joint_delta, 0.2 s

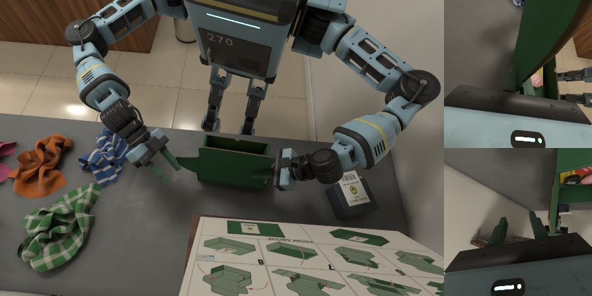R joints 100 33 -84 87 -77 38 -45, 605 -21 206, 31 76 -57, -94 17 -29, 46. L joints 110 62 -103 100 136 -47 -66, 501 211 167, 11 -77 -63, -99 -16 1, 9. Torso joints 468. Base. Camera 806 186 896, -43 -12 -90, -34 94 3

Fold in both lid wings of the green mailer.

R484540457593402424594500 L503500497501495499505495 B500500500
